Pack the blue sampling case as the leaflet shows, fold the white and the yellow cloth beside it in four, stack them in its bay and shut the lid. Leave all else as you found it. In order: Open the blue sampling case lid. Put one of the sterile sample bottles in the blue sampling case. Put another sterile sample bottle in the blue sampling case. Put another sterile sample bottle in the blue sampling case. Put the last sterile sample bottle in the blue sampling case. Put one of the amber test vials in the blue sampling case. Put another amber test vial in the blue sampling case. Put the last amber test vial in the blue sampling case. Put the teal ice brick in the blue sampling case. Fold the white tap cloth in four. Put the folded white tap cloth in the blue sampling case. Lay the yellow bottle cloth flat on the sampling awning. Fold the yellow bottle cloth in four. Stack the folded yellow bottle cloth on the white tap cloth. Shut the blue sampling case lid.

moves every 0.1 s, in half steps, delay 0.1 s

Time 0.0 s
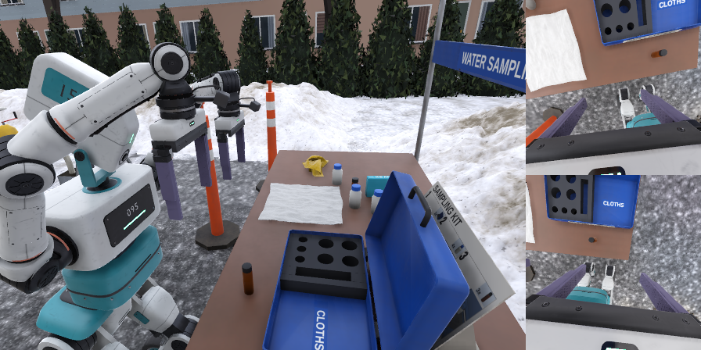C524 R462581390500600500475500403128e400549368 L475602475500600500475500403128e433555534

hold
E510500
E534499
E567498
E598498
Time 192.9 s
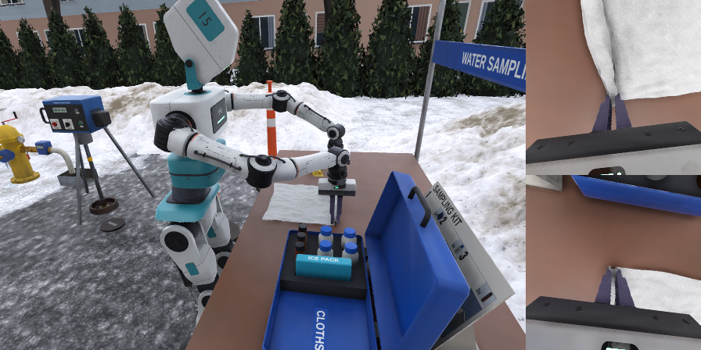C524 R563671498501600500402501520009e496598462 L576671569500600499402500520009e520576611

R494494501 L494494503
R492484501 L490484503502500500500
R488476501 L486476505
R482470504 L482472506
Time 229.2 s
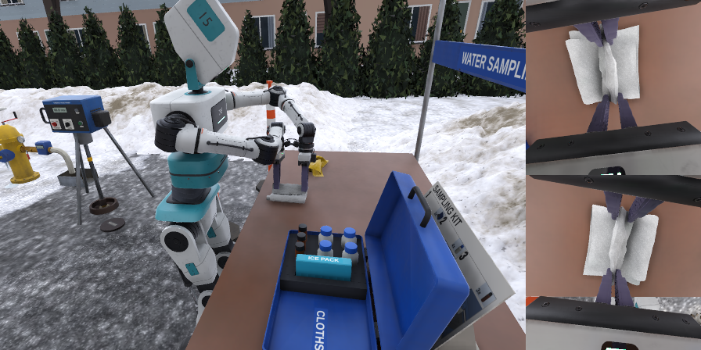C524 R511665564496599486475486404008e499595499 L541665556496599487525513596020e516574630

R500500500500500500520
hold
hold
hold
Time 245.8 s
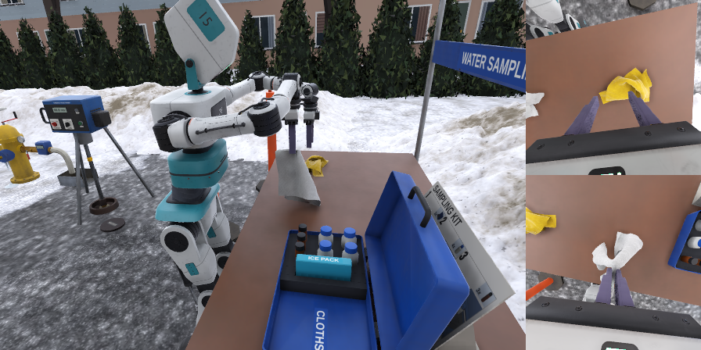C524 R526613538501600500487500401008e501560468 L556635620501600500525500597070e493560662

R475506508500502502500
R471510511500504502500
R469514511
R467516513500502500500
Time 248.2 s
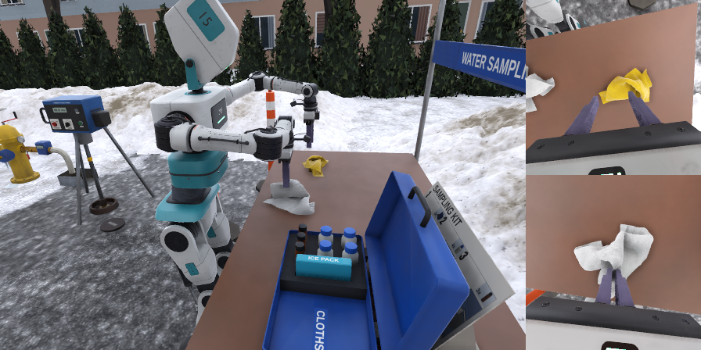C524 R520653542499600500482500402008e502580469 L556635620501600500525500597070e493560662

R508528499
R508524497
R506518497
R506512497
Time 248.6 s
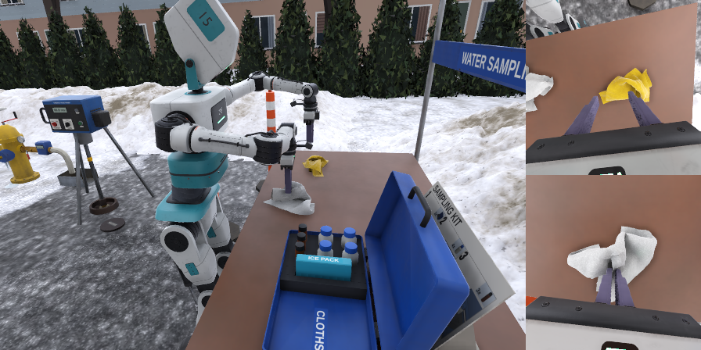C524 R522659541499600500482500402008e502584470 L556635620501600500525500597070e493560662

R504506500
hold
hold
hold
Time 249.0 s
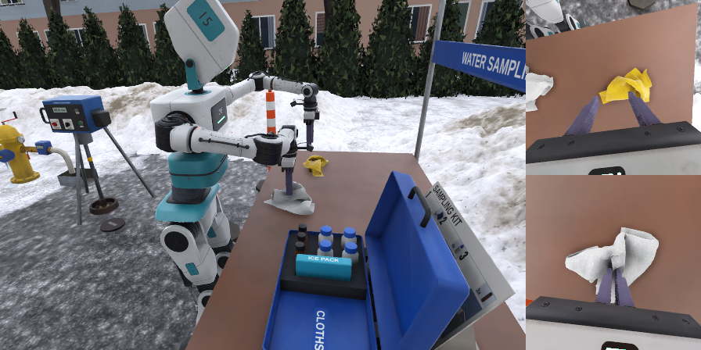C524 R523661541499600500482500402008e502584470 L556635620501600500525500597070e493560662

R500500500500500500532
hold
hold
hold
hold
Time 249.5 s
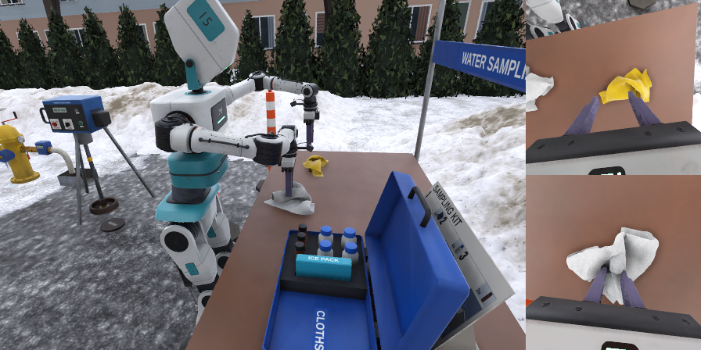C524 R523661541499600500482500402032e502584470 L556635620501600500525500597070e493560662

hold
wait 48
R498484500
R498464498500500498500
R493448495
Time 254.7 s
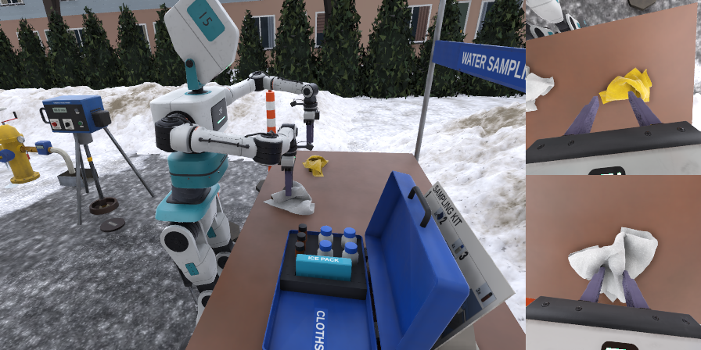C524 R523659541500600500482500402040e502584470 L556635620501600500525500597070e493560662

R487442491500498500500
R478442482500492500500
R468448475500486500500
R461460469500484500500
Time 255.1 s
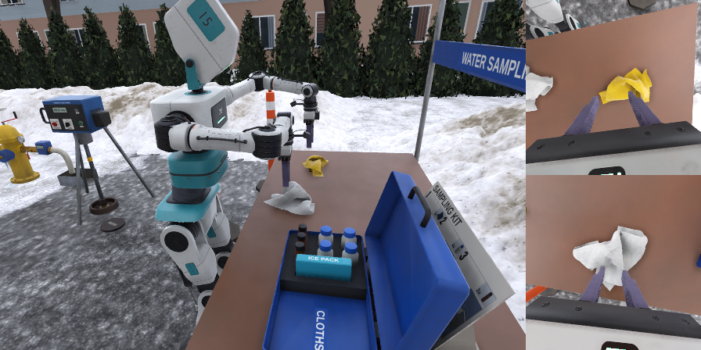C524 R519646538501600500486500401040e501577466 L556635620501600500525500597070e493560662

R457470464500486502500
R452478460500490502500
R450484460500490500500
R459490468498492500500
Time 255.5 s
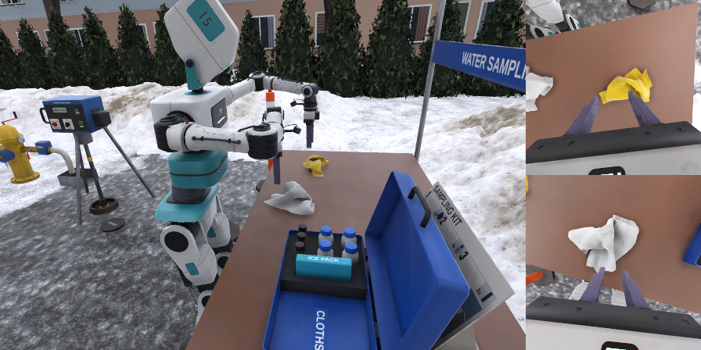C524 R509640530501600501496501400040e499574456 L556635620501600500525500597070e493560662

R470494475498494502500
R483498488
hold
hold
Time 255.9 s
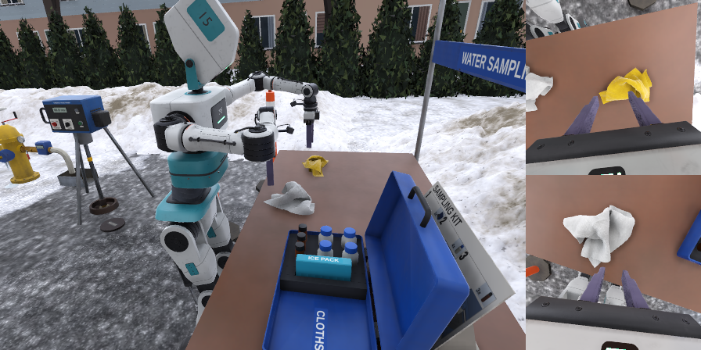C524 R503639526501600500500500400040e496573451 L556635620501600500525500597070e493560662

hold
R500500496500504500496 L495500492500494500466
R497500492500508500500 L491500485500490500500
R497500490500514500500 L486500479500486500500
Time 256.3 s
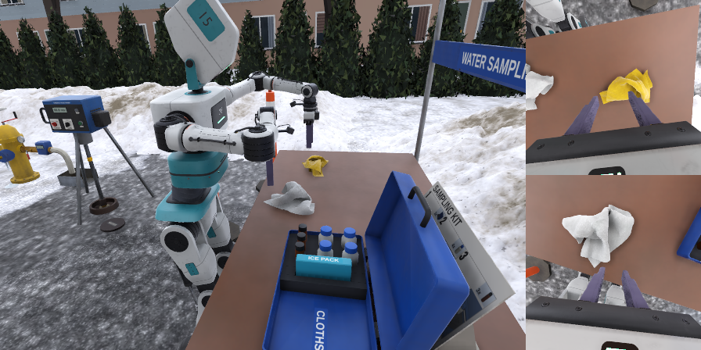C524 R503639525500600500499500400040e496573450 L555635620501600500523500597070e493560662

R497500488500518500500 L482500474500482500500
R497500486500520500500 L477502466500478502500
R497500484500524500500 L474502460500474502500
R496500482500526500500 L472502456500470500500
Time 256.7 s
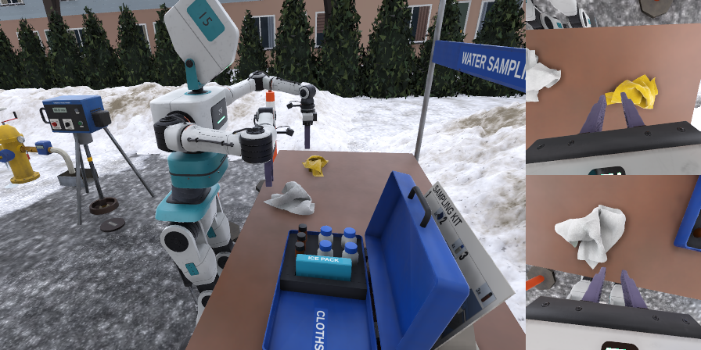C524 R502639523500600500484500401036e495573448 L551635613500600500508500600036e494559661

R494500482500528500500 L470504455498468500500e505486491
R494500482500530500500 L470504455498468500500e509490489
R496500480500530502500 L470504455500468502500e511494489
R494500480500528502500 L468506455500468502500e513496487
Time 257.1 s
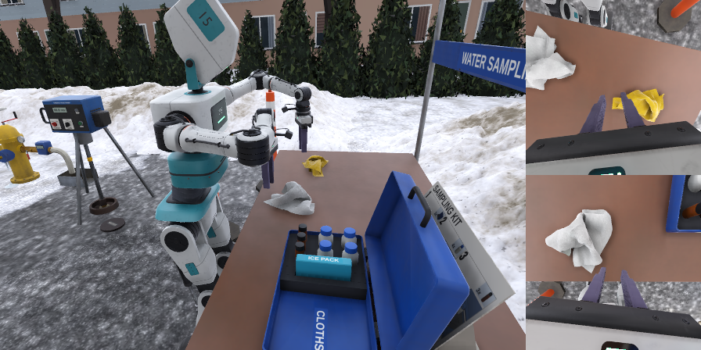C524 R501639518501600500462500407036e492573444 L544636603500600500483500599036e495558660

R494500480500528500500 L470506455500468500500e513492485
R494500482498530500500 L470506457500468500500
R496500482498530500500 L470504457498468500500
R496500482500528500500 L470506457498468500500
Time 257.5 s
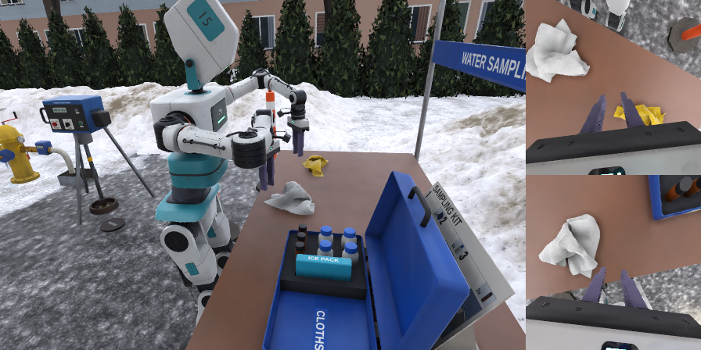C524 R500639514500600500442500418036e490573440 L537637593500600501460500591036e498556656

R494500480500528500500 L468506457500468502500
R494500480500530500500 L468508457500468502500
R494500482500530500500e486494481 L468508459500468500500
R495502484500528500500e487494485 L468510459500468500500e516488476
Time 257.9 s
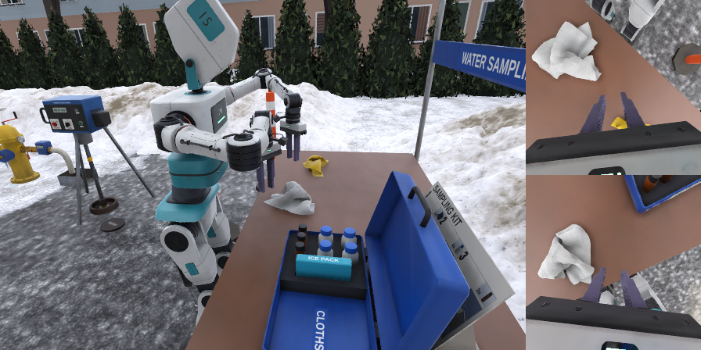C524 R499639510500600500425500434036e487573436 L530639583500600500438499579036e502555652

R495502484500528500500 L468510459498468500500e516486472
R494504482500530500500 L470510459498468500500e517494470
R492504483500530500500 L470512461500468500500e519498468
R493504485500528502500 L470516459500468500500e521498466
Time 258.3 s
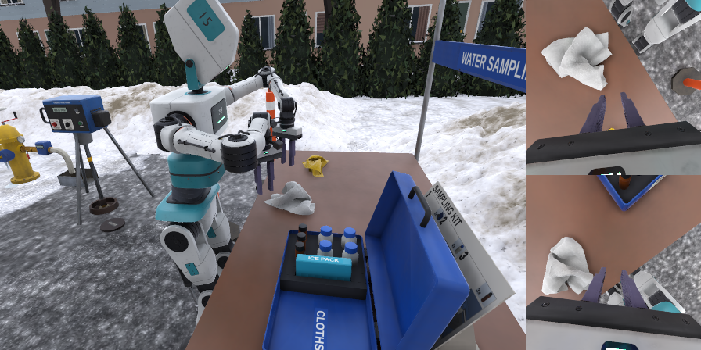C524 R498639506500600500412500452036e484573433 L523641574500600500421500561036e506553645

R493504485500528502500 L470518459500468500500e522500460
R492504483500530500500 L472520458500466502500e522500460
R493506485500530500500 L472522456498466502500
R493506485500528500500 L474524456500468500500
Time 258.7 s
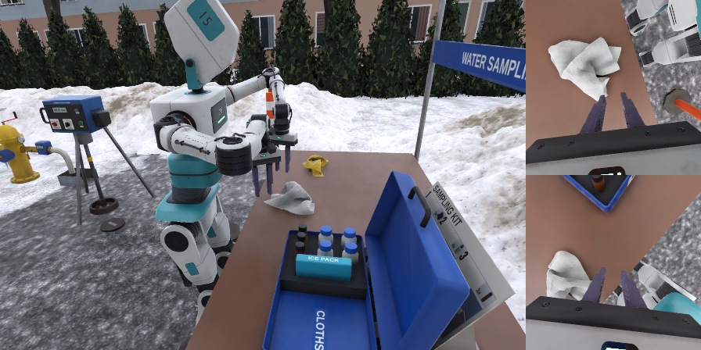C524 R496640503500600500404500473036e481573430 L517645565499600500408499539036e511553636

R493506485500528500500 L476530454500470500500
R493506485500528500500 L478544454500472500500
R493506487500526500500 L480556458498474500500
R493504489500522500500 L487558473498482500500
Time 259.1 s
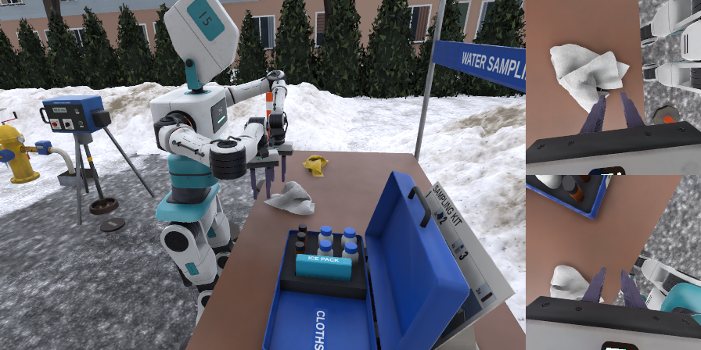C524 R494642499500600500400500495036e478574426 L511654555499600501402499518036e516556625

R493504491500518500500 L495554488500488500500e510524477
R495502492500514500500 L498544496
R497502494500510500500 L500532498
L500516500
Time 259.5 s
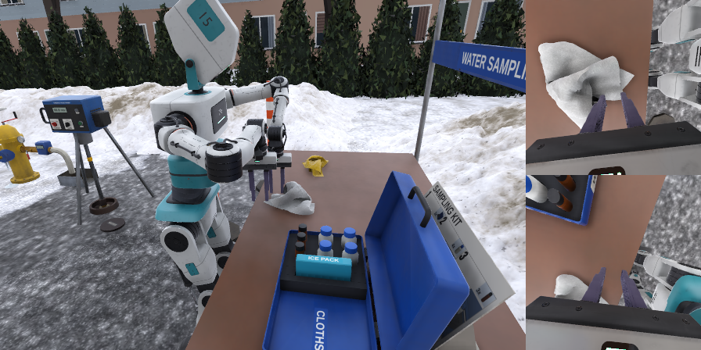C524 R493642497500600500400500508036e475575424 L510665552499600501401499510036e519562618

hold
hold
hold
L500504500
L500510500498500498500
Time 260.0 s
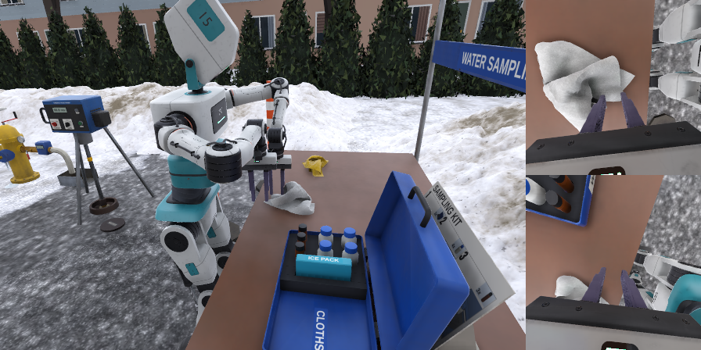C524 R493642497500600500400500509036e475575424 L510666552499600500401499510036e519564618

L500514498
L500514498
L500514500
L500512500
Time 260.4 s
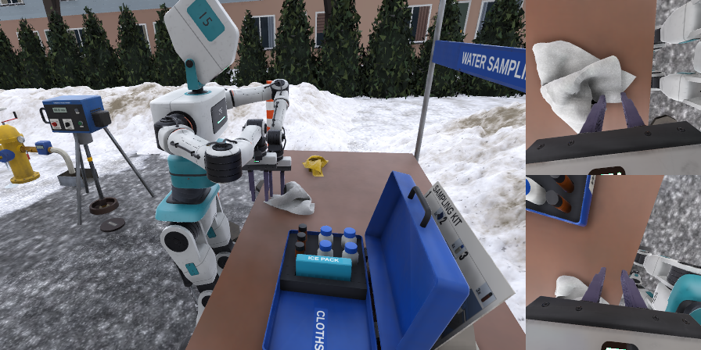C524 R493642497500600500400500509036e475575424 L510668552500600499401500510036e519565617

L500508500
hold
hold
hold
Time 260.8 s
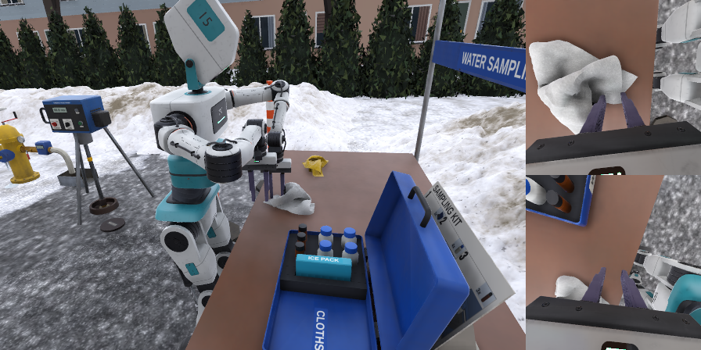C524 R493642497500600500400500509036e475575424 L510670552500600499401500510036e519566617

L499500506
L499500512
L502500518
L502500520
L500500522
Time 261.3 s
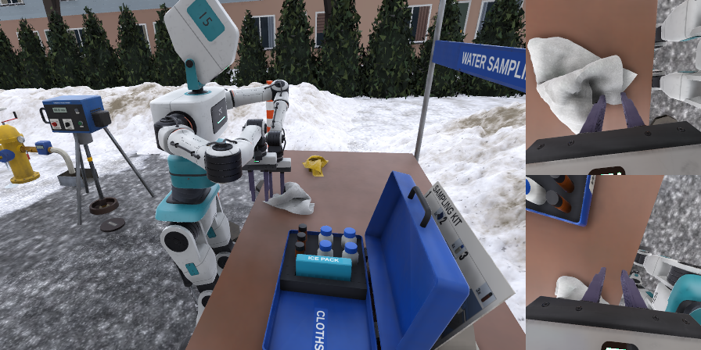C524 R493642497500600500400500509036e475575424 L510670554500600499401500510036e519566620

L500502522
L502502520
L501500516502500500500
hold
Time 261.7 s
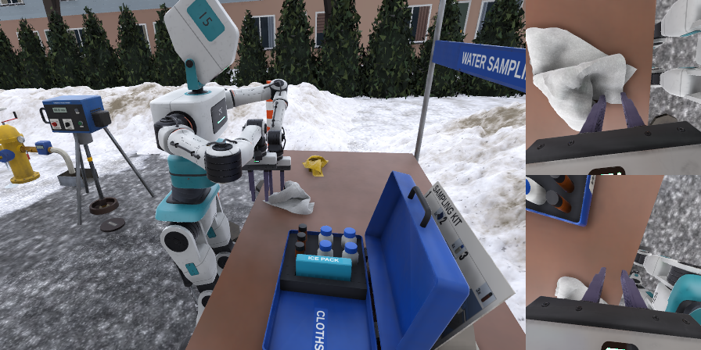C524 R493642497500600500400500509036e475575424 L510670559500600499401500510036e518566624

hold
hold
L500502500
L500504500
L500506500
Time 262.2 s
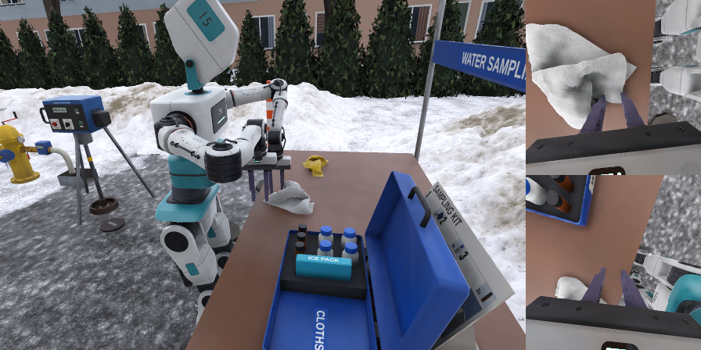C524 R493642497500600500400500509036e475575424 L510670560500600500401500510036e518566625

L500506500
hold
hold
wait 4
L500506500500500502494
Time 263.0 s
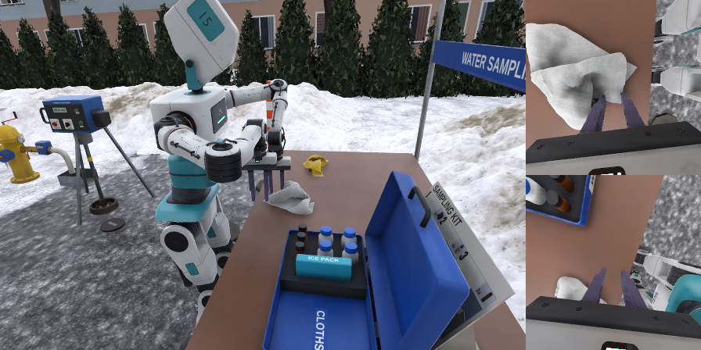C524 R493642497500600500400500509036e475575424 L510671560501600500401501510036e518566624

hold
L500504500
hold
L498504502500500500494
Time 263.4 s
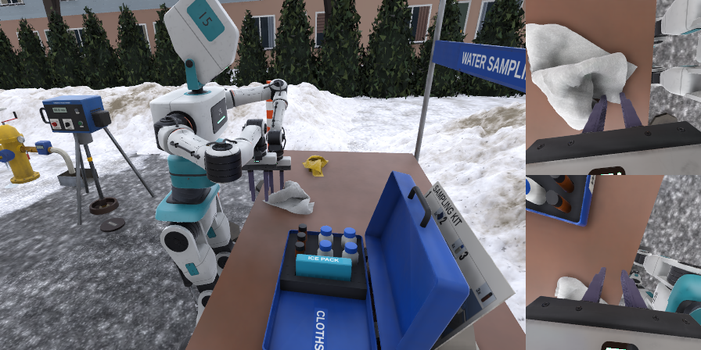C524 R493642497500600500400500509036e475575424 L511671560500600500401500510030e518566625

L498504502
L498504502500500502494
hold
L498506500502500500494
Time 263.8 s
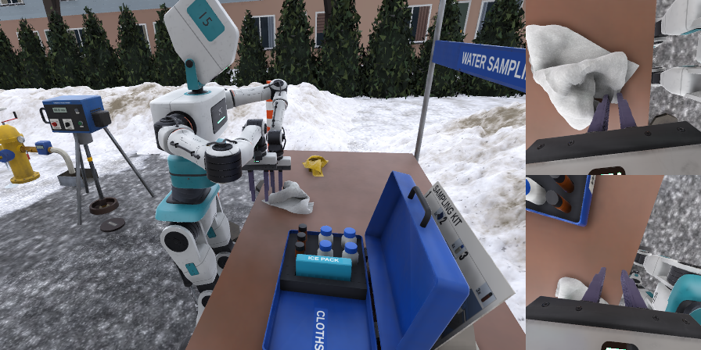C524 R493642497500600500400500509036e475575424 L510671560500600499401500510019e518566625

hold
L498504502500500502495
hold
L500504500500500500497
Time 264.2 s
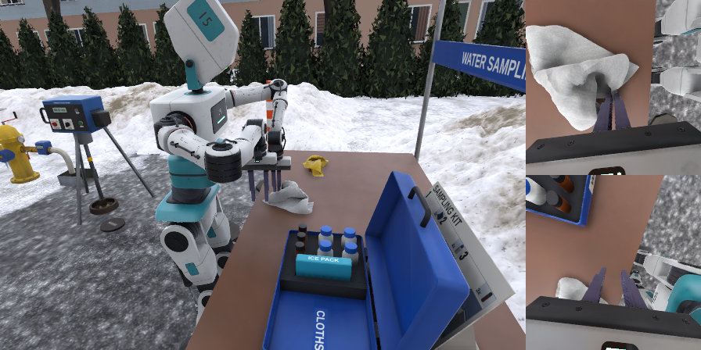C524 R493642497500600500400500509036e475575424 L510671560500600499401500510007e518566625

hold
L498506502
hold
L498506502502500500497
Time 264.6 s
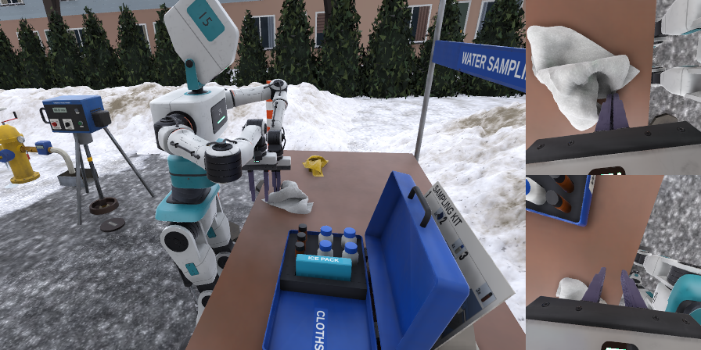C524 R493642497500600500400500509036e475575424 L510671560500600499401501510003e518566625

hold
L500504500
L500504500500500502504
hold
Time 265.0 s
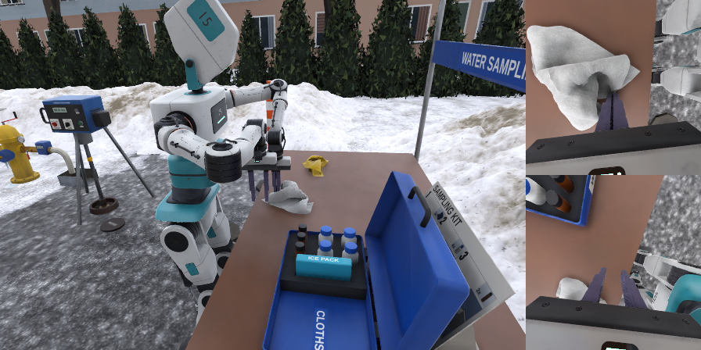C524 R493642497500600500400500509036e475575424 L510671560501600500401501510003e518566624

L498506502
hold
hold
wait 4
L500490504
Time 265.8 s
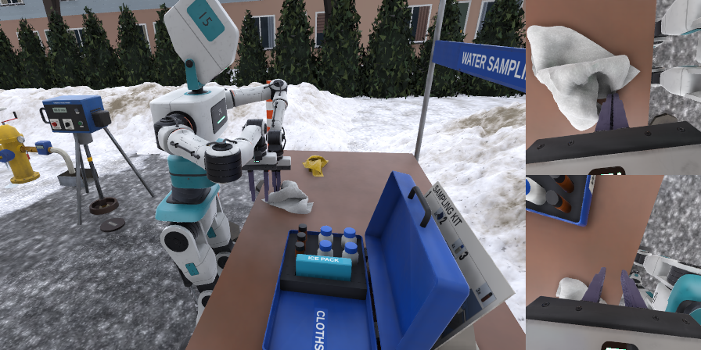C524 R493642497500600500400500509036e475575424 L510671560500600499401500510003e518566625

L501476510
L505464516502502500500
L508460523
L511464533
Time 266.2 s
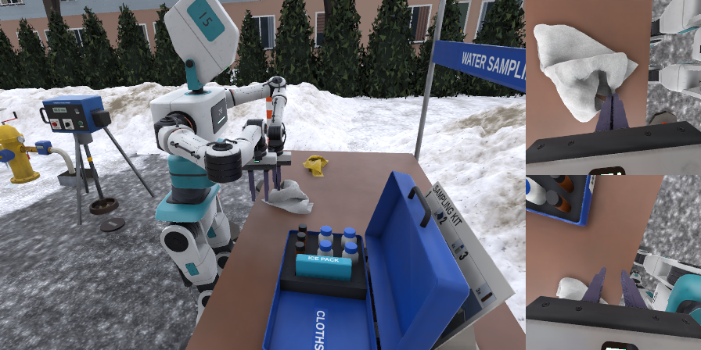C524 R493642497500600500400500509036e475575424 L511665562500600500401500511003e517563628

L516470539
L518476543
L518484543
L518492539e481490532
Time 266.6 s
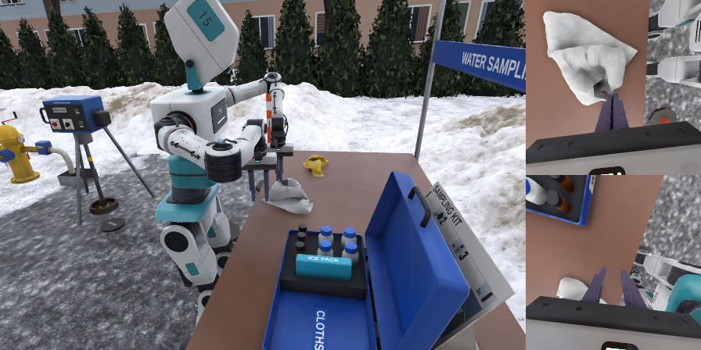C524 R493642497500600500400500509036e475575424 L515659571500600500401500511003e512559638

L513496531
L508498517
hold
hold
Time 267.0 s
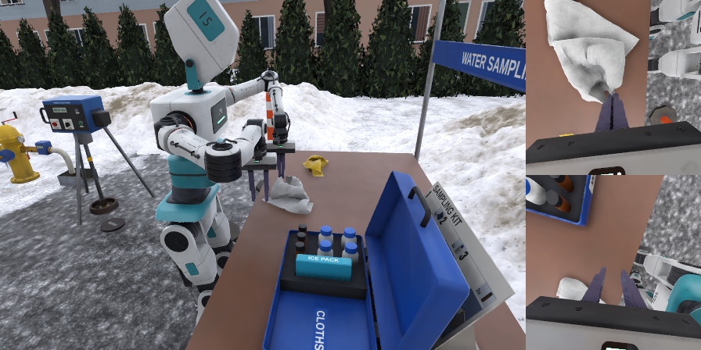C524 R493642497500600500400500509036e475575424 L517658577500600500401500511003e508558644

hold
R503502516500506500497 L502500502498500502500
R507504535500512500500 L502500504494500503500
R511508553498518500500 L503500506490502503500
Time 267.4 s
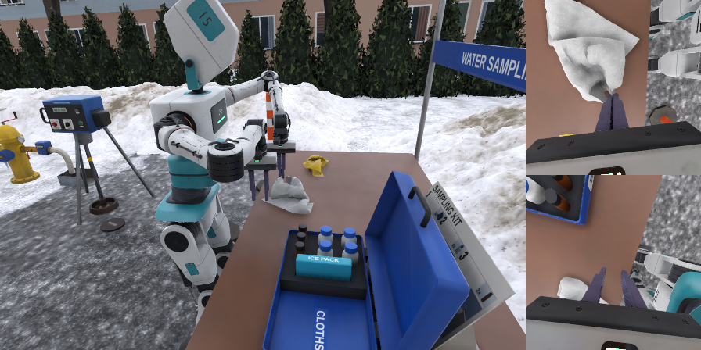C524 R493643500500600500401500512036e476575425 L517658577499600500401499511003e508558644

R512512567500524500500 L501500508488502503500
R513516573500526500500e556508567 L503498510486502503500
R513518573500528500500e550508566 L503498510486502501500
R513520573502528500500e542512564 L503498510488500503500
